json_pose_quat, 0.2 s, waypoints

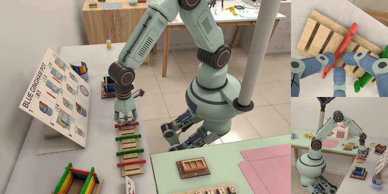R 432 166 51, -1 0 -100, 7 100 0, 15, tips 0 -16 147, 13 8 146, -13 8 146. Base. Camera 481 720 674, -18 -73 -66, -97 23 1
{"arm": {"position": [0.432, 0.166, 0.051], "rotation": [0.003, -0.035, -0.999, 0.002], "gripper": 0.015, "thumb": [0.000, -0.016, 0.147], "index": [0.013, 0.008, 0.146], "middle": [-0.013, 0.008, 0.146]}, "base": [0.000, 0.000, 0.000]}

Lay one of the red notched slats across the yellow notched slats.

{"arm": {"position": [0.432, 0.166, 0.041], "rotation": [0.002, -0.035, -0.999, 0.001]}}
